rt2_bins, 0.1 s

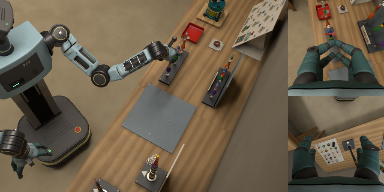R 499 -175 1131, 0 0 -100, 0 100 0, 112, tips 19 -66 131, 19 66 131, -19 66 131, -19 -66 131. L 434 662 1019, -5 67 -74, 100 8 1, 0, tips 19 5 131, 19 -8 131, -19 -9 131, -19 7 131. Base. Camera 966 -86 2239, -32 34 -88, 66 75 5

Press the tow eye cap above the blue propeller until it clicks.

0 128 128 128 128 128 128 0 128 128 128 128 128 128 128 128 128 128 128 128 128 128 130 128 128 128 254 128 128 128 128 128 128 128 128 128 128 128 128 128 128 128
